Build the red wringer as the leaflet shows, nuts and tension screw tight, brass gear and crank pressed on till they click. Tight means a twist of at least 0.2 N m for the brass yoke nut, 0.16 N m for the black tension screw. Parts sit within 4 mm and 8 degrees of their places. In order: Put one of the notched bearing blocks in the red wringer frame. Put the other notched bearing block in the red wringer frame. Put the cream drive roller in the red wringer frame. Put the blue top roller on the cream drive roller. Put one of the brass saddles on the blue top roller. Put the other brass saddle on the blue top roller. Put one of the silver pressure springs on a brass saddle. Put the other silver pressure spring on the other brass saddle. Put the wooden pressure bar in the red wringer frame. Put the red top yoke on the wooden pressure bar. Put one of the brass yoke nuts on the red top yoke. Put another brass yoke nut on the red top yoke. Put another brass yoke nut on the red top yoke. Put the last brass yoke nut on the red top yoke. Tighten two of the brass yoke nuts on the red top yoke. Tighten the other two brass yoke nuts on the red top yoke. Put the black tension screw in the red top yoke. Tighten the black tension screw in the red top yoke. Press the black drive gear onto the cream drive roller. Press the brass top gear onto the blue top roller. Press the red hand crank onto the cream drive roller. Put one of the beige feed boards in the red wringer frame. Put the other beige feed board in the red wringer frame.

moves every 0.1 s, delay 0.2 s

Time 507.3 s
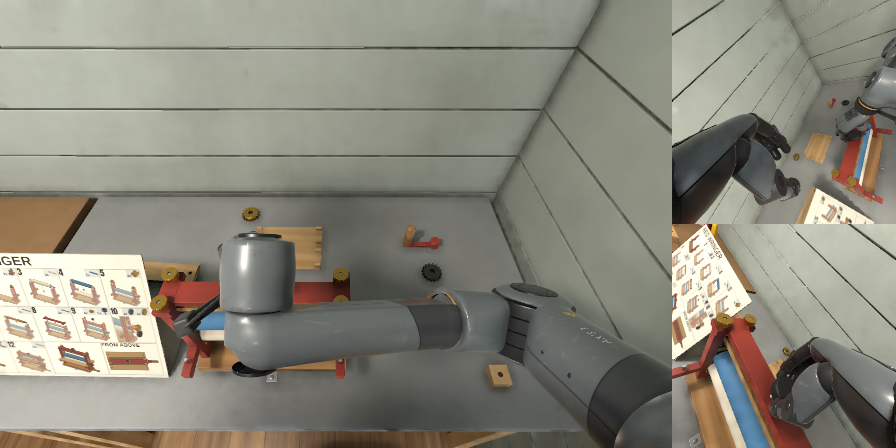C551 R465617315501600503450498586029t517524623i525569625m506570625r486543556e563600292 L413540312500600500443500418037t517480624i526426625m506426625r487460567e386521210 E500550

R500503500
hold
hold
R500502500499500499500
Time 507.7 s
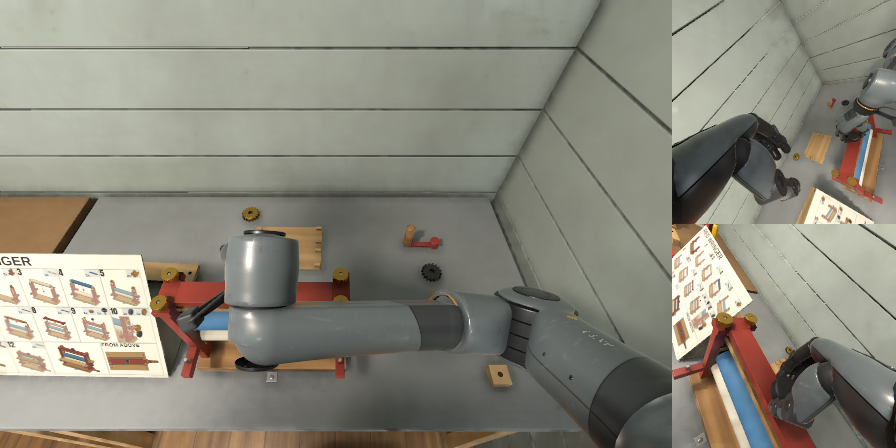C551 R465618315499600501450499586029t517524623i525568625m506569624r486543556e563601291 L413540312500600500443500418037t517480624i526426625m506426625r487460567e386521210 E500550

hold
hold
Re502497503
Re506486513 L500500500
Re510473522
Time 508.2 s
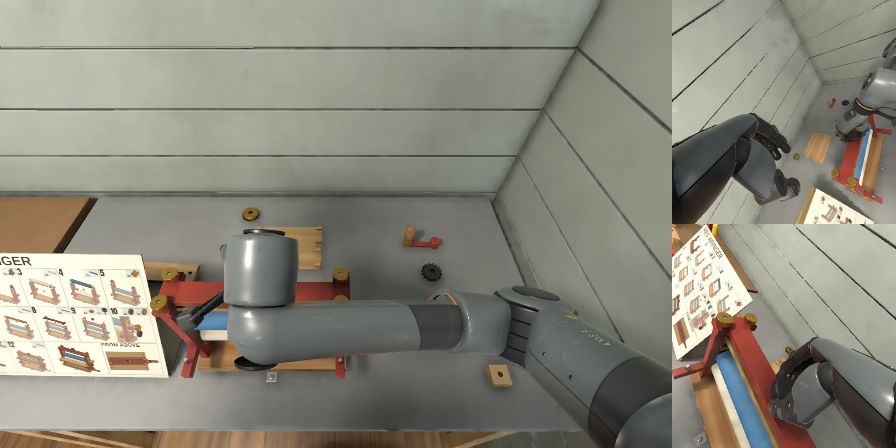C551 R465618315500600500450500586029t517524623i525568625m506569624r486543556e563601291 L413540312500600500443500418037t517480624i526426625m506426625r487460567e386521210 E500550

Re510466525
R500501500e508463525
Re506461523
Re504458521
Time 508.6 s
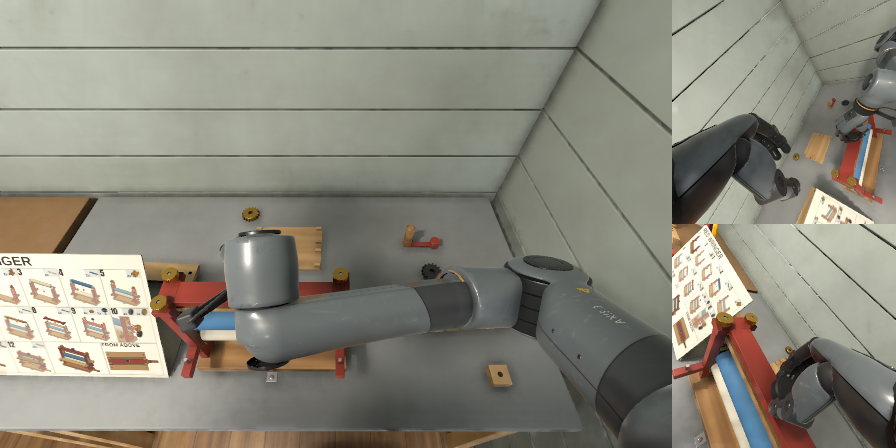C551 R465618315500600501450499586029t517524623i525568625m506569624r486543556e566591299 L413540312500600500443500418037t517480624i526426625m506426625r487460567e386521210 E500550

Re502458518
R499501500e499457516
Re497458513
Re498470508
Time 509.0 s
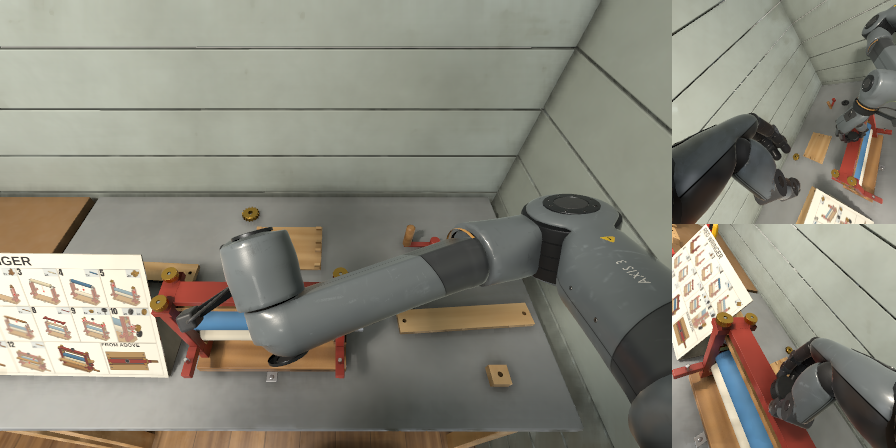C551 R465618315500600500450500586029t517524623i525568625m506569624r486543556e568568310 L413540312500600500443500418037t517480624i526426625m506426625r487460567e386521210 E500550

Re499487503
hold
R500501500500499500500
hold
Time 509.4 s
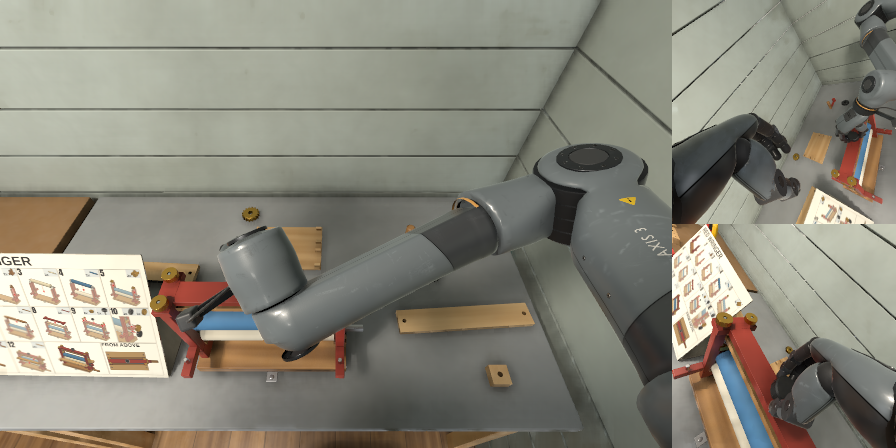C551 R465618315500600500450500586029t517524623i525568625m506569624r486543556e567560312 L413540312500600500443500418037t517480624i526426625m506426625r487460567e386521210 E500550

Rt504532489i499483495m500484494
Rt501514497i500493498m500493498
R499500500t500499500i500501500m500500501
Rt500499500i500501500m500501500
Rt500499500i500502500m500502500
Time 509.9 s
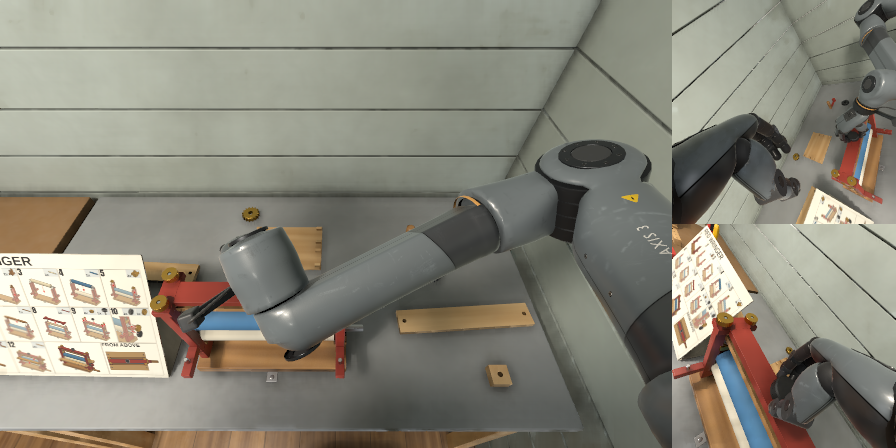C551 R465618315500600500449500586030t517523624i525569625m506570624r486543556e567560312 L413540312500600500443500418037t517480624i526426625m506426625r487460567e386521210 E500550

Rt500499499i500502500m500502499
Rt500496500i500504500m500504500
Rt500491500i501509500m500510500r500499504
Rt500493500m500508500r500497506
Rt500497500i500505500m500504500r500498507
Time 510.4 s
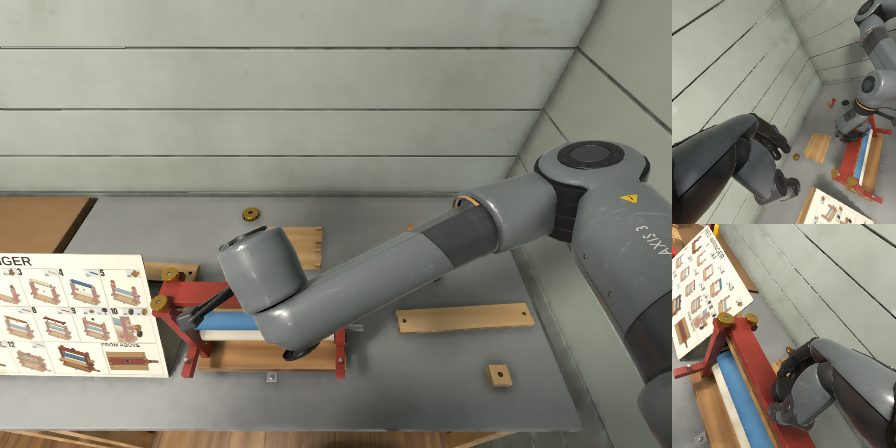C551 R465619315500600500449500586038t517519623i526573625m506574625r486543557e567560312 L413540312500600500443500418037t517480624i526426625m506426625r487460567e386521210 E500550

Rr500499506
R501498500r500500504
R501496500r500500503
R501496501500492500500
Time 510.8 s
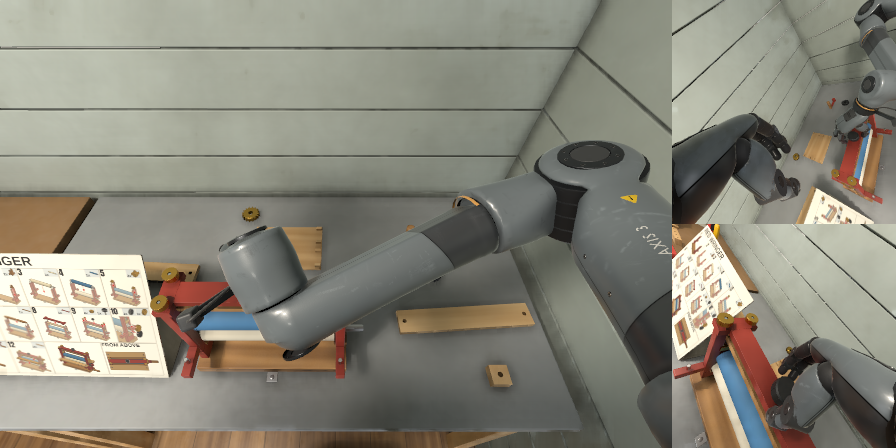C551 R465618315500600500449500586049t517514624i526579625m506579625r487540565e567560312 L413541312500600500443500418037t517480624i526426625m506426625r487460567e386521210 E500550

R500499500500481500500
R501500500500467500500e523486497
R502500500499456500500
R502499500499454500500e516470498
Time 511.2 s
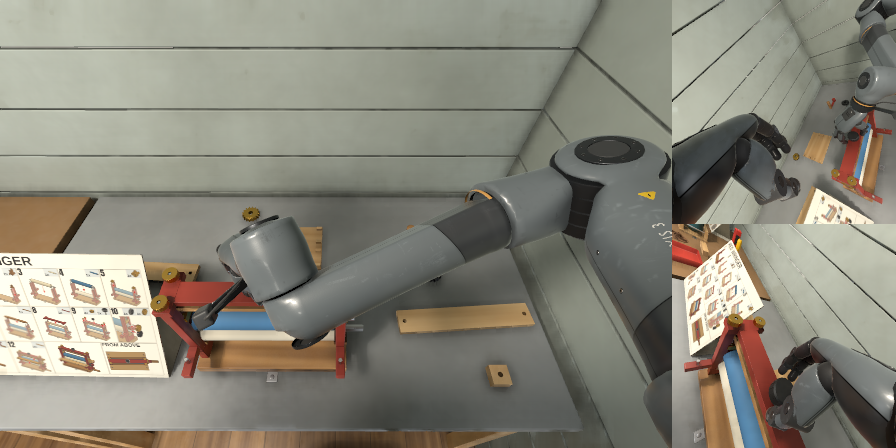C551 R465618315501600500433500574049t517514624i526579625m506579625r487540566e570559312 L413541312500600500443500418037t517480624i526426625m506426625r487460567e386521210 E500550

R501500500500456500500
R500500501500460501500
R500499502499465501500
R500498502499468500500e486482502
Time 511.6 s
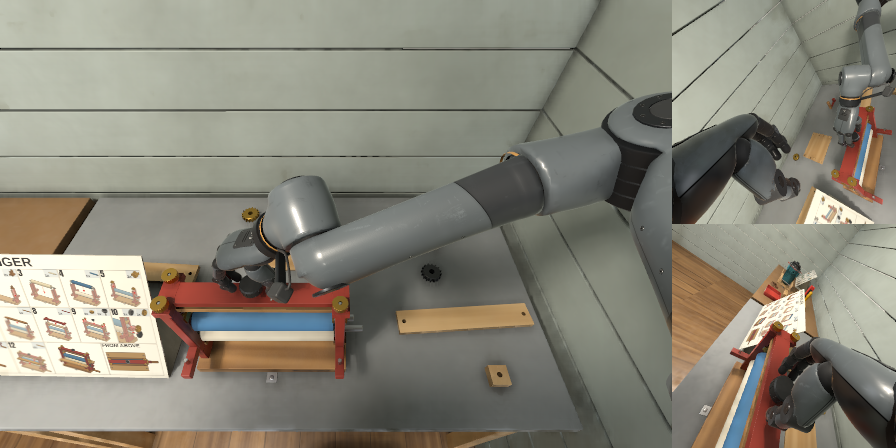C551 R466618315501600500400501508049t517514624i526579625m506579625r487540567e575543311 L413541312500600500443500418037t517480624i526426625m506426625r487460567e386521210 E500550

R500499501500467499500e492517503
R500500500500461499500e490545504
R501500500499456500500
R501500500498453500500
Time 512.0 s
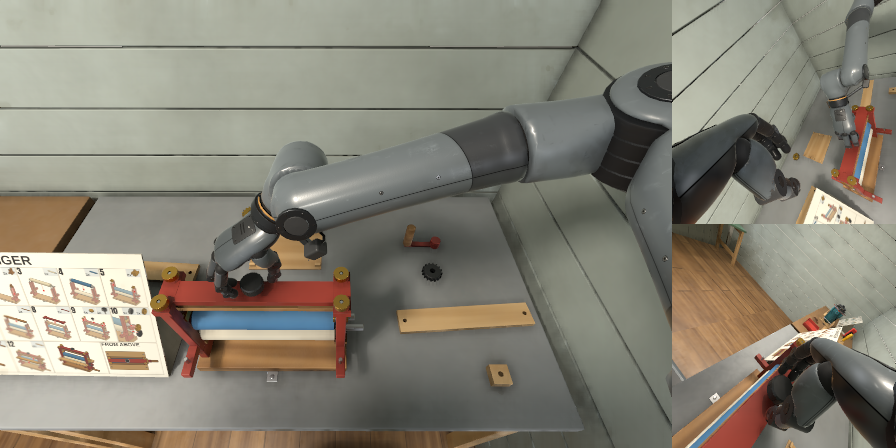C551 R466617316501600501410501456049t517514624i526579625m506579625r487540567e571547313 L413540312500600500443500418037t517480624i526426625m506426625r487460567e386521211 E500551

R500500500499452499500
R498500499500460499500
R499500499500471499500
R501499499500485499500
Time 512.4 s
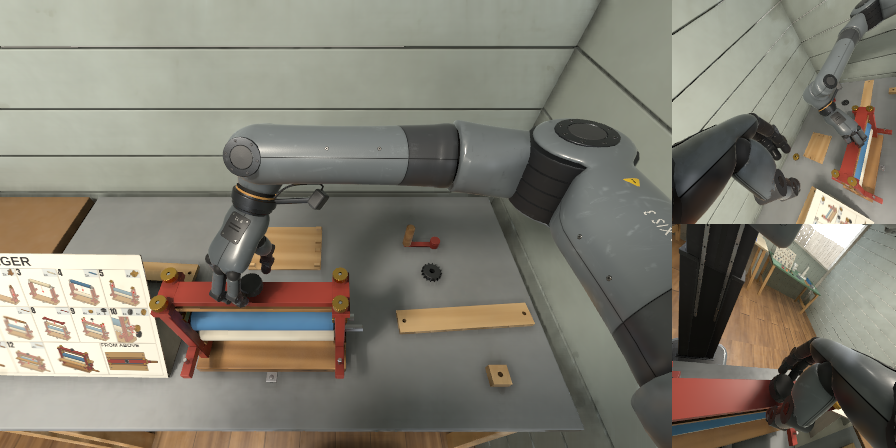C551 R466617316499600500452500412049t517514624i526579625m506579625r487540567e560555313 L413540312500600500443500418037t517480624i526426625m506426625r487460567e386521210 E500550

R502500499500495499500
hold
hold
R499500500t500503500i500497500m500497500
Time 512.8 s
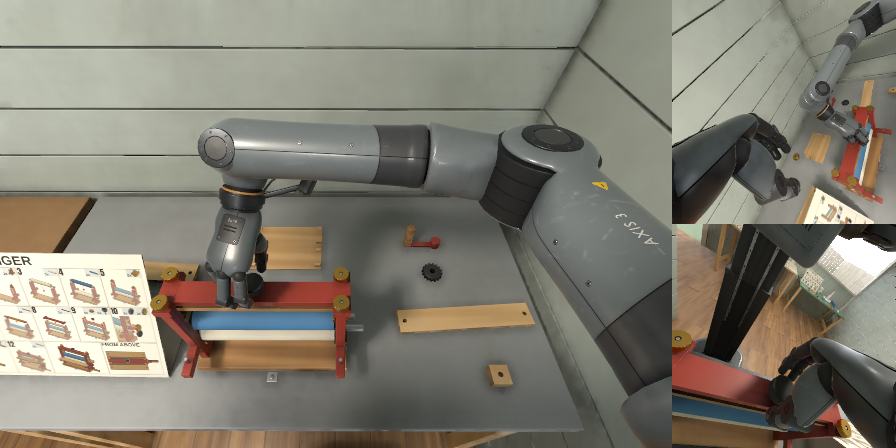C551 R466617316500600500470500405049t517514624i526579625m506579625r487540567e552556313 L413540312500600500443500418037t517480624i526426625m506426625r487460567e386521210 E500550

Rt500508500i499491500m500491500
Rt500501500i500498500m500497500
Rt500508499i500496499m500497499r500500499
Rt501517497i499493498m500493498r500500497
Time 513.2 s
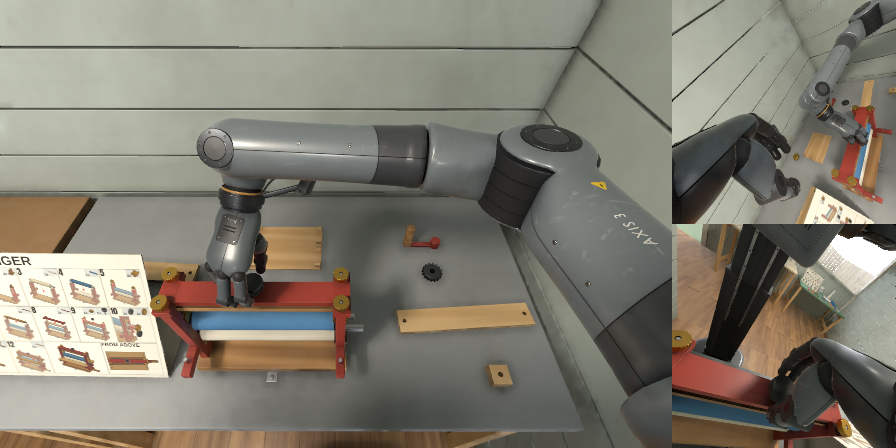C551 R466617316500600500470500405040t517518624i526574625m506574625r487540567e552556313 L413540312500600500443500418037t517480624i526426625m506426625r487460567e386521210 E500550

Rt502527493i499487497m500488496
Rt502523494i499488498m500489497r500500497
Rt502523493i499487497m500489496r500500497
Rm500488497
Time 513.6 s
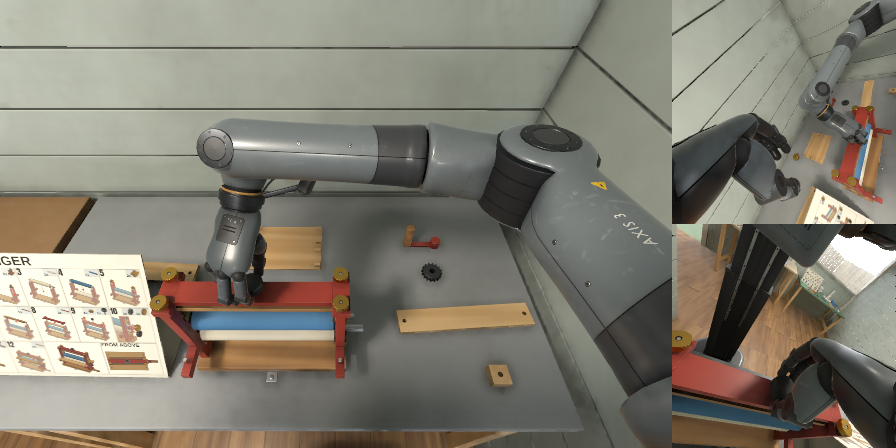C551 R466617316500600500470500405030t517525623i526572624m506571624r487541564e552556313 L413540312500600500443500418037t517480624i526426625m506426625r487460567e386521210 E500550

Ri499487497m500489497r500500497
R500500500500502500500r500500497
R500500500500510500500e511497500
R500500500500521500500r500501497
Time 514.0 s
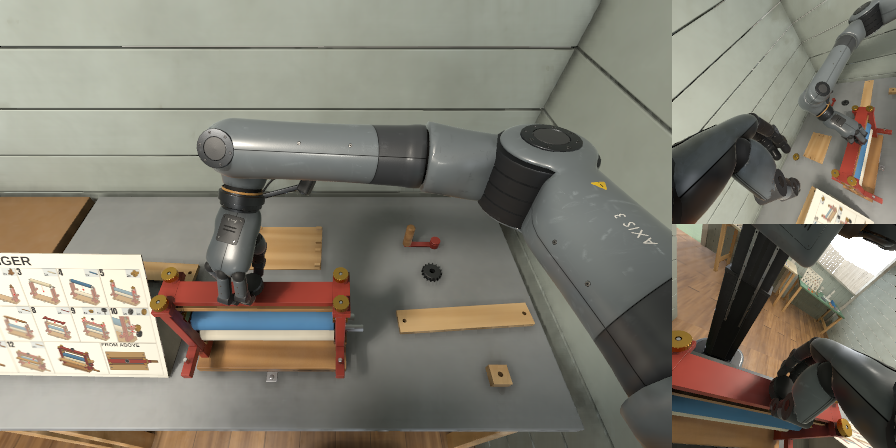C551 R466617316500600500469500405030t517525623i526571624m506571624r487541560e552556313 L413540312500600500443500418037t517480624i526426625m506426625r487460567e386521210 E500550

R500500500500534500500
R500500500500543501500e539490498
R500500500500545501500
R499500501500545500500r500501499
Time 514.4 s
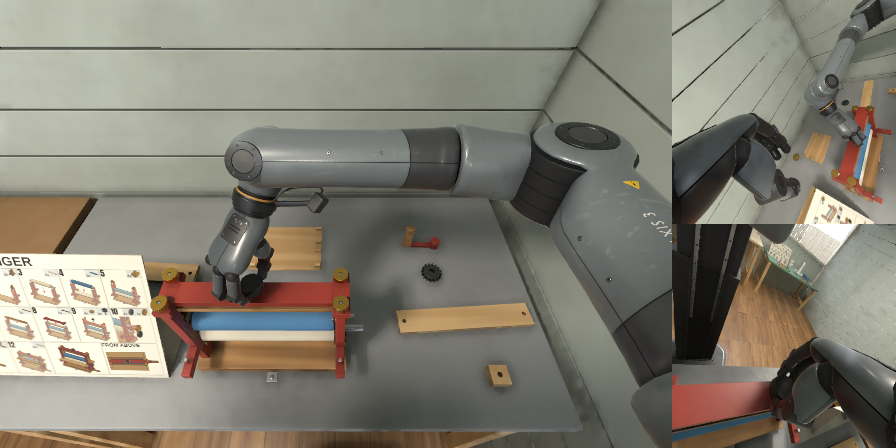C551 R466617315500600500428500430030t516525623i526571624m506571624r487542557e565554313 L413540312500600500443500418037t517480624i526426625m506426625r487460567e386521210 E500550

R499500501500542500500
R499500500500538501500
R498500500500536501500e513502496 Le500500499
R498500500500537500500
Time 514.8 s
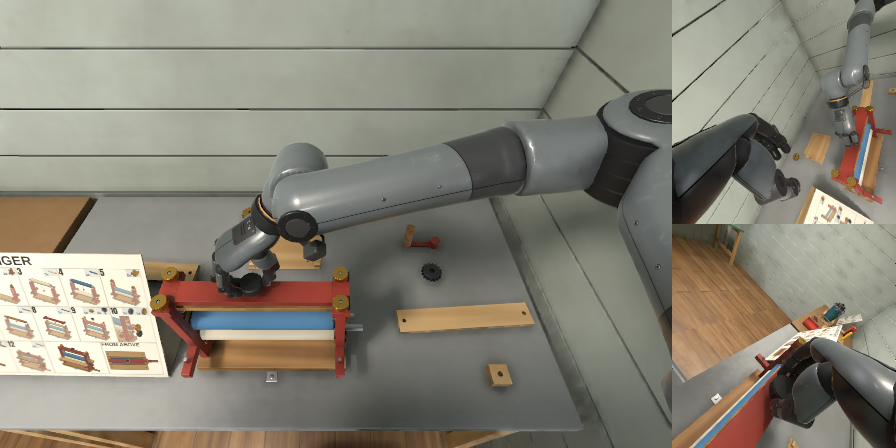C550 R466617315501600500401501486030t516525623i526571624m506571624r486542556e575545312 L413540312500600500443500418037t517480624i526426625m506426625r487460567e386521211 E500550

R498499500500540500500
R498500500501543501500
R498500500501547501500
R497499501500549500500
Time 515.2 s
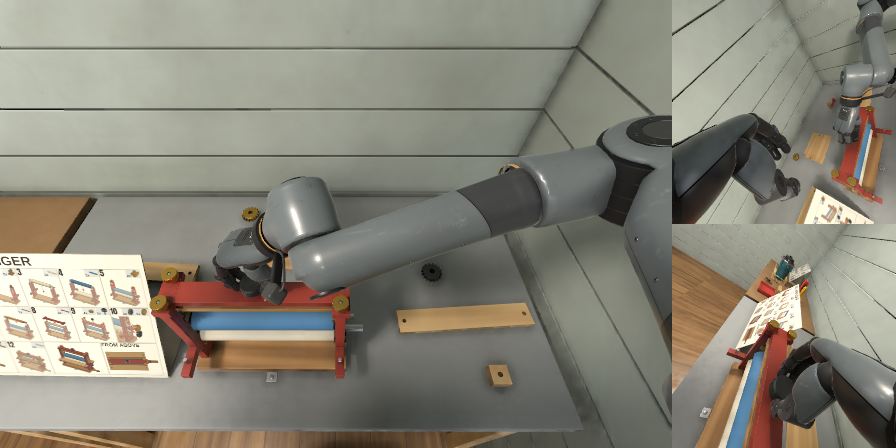C551 R466618315501600500411501545030t516524623i526571624m506570624r486542556e577556310 L413540312500600500443500418037t517480624i526426625m506426625r487460567e385521210 E500550

R497499501500548500500e465522503
R498499501501541500500t505523493
R498499501501532500500
R498499501501519499500e480505501
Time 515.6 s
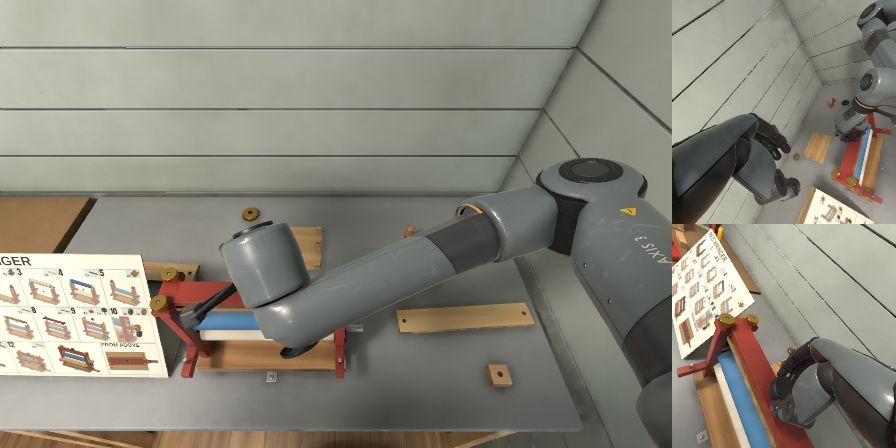C551 R465618315500600499460500592030t515524623i526570624m506570624r486542556e566567311 L413540312500600500443500418037t517480624i526426625m506426625r487460567e386521210 E500550

R498499501500507499500i499490498m500490497
hold
hold
Rt505520495i499490498m500491497
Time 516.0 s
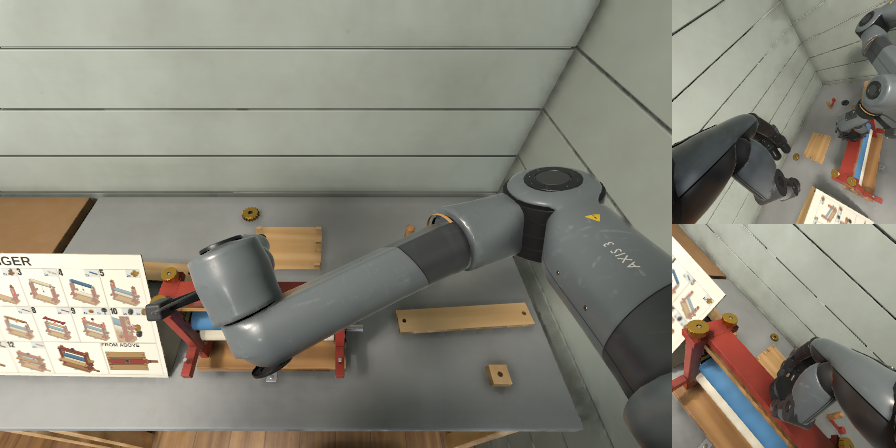C551 R465618315500600500476500597030t515524623i526570624m506570624r486542556e561568311 L413540312500600500443500418037t517480624i526426625m506426625r487460567e385521210 E500550

Rt502509498i500496499m500496499
Rt500499500i500501500m500501500
hold
R499499500t500499500i500502500m500502500
Rt500499500i500503500m500502500
Rt500497500i500504500m500504500
